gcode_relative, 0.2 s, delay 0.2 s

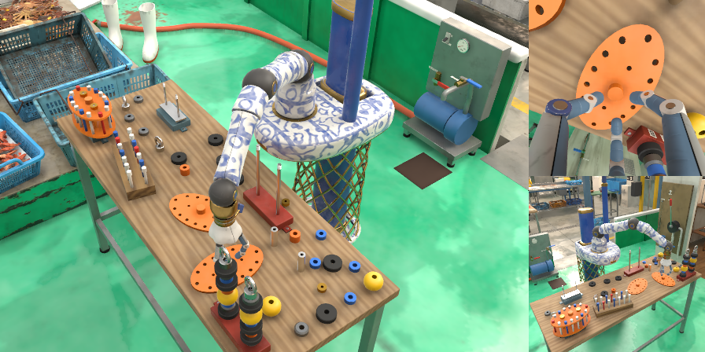R 562 340 66, 0 1 -100, -1 100 1, 44, tips 0 -30 147, 26 15 147, -26 15 147. Base. Camera 1091 1262 1326, -43 -61 -67, -82 58 1

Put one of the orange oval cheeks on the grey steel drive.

G91 G1 X-1.3 Y-1.0 Z-15.9 A0.0 B0.0 C0.0 S37.1
M100 (thumb) 0.0 0.4 0.0
M100 (index) -0.2 -0.1 0.0
M100 (middle) 0.2 -0.1 0.0
